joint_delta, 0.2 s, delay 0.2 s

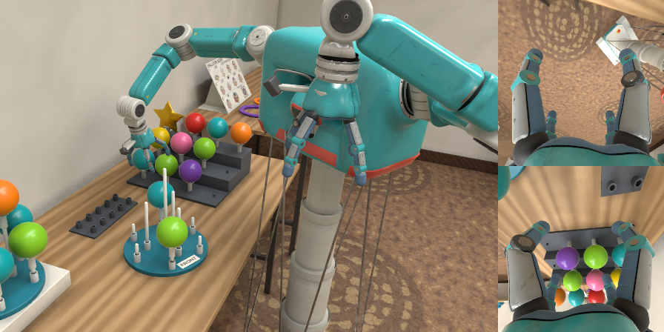R joints 38 81 -74 93 -97 74 -45, 287 -541 937, -34 -13 -93, -33 -91 25, 112, tips 0 -63 123, 62 0 123, 0 62 123, -62 0 123. L joints 78 69 -43 98 -79 116 -41, 439 331 1324, 0 0 -100, 0 -100 0, 126, tips 0 73 123, 73 0 123, 0 -73 123, -73 0 123. Torso joints 629. Base. Camera 934 735 1602, -59 -68 -43, -78 62 7

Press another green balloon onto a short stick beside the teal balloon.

R402558482470506387416501t500500500i500500500m500500500r500500500 B500500500
